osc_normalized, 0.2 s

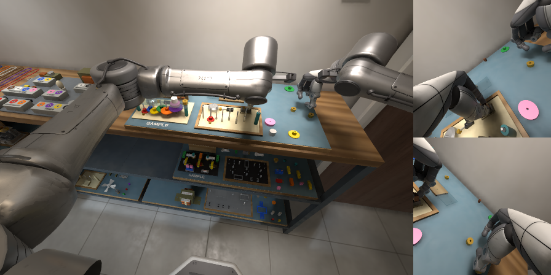R 699 -253 929, 0 0 -100, 97 26 0, 16, tips 16 28 122, 18 73 123, 6 47 81, -11 44 72. L 659 -62 925, 0 0 -100, -100 0 0, 0, tips 17 -41 134, 17 -61 136, 7 -48 73, -11 -44 64. Base. Camera 135 11 1296, 67 11 -74, 16 -99 0

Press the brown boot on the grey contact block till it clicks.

[0.000, 0.000, 0.000, 0.000, 0.000, 0.000, 0.69, 0.000, 0.000, 0.000, 0.000, 0.000, 0.000, 0.000, 0.000, 0.000, 0.000, 0.000, 0.000, -0.002, -0.001, 0.005, 0.000, 0.000, 0.000, 1.00, 0.001, -0.004, -0.006, 0.000, 0.000, 0.000, 0.000, -0.001, -0.011, 0.000, -0.001, -0.006, 0.000, 0.000, 0.000]
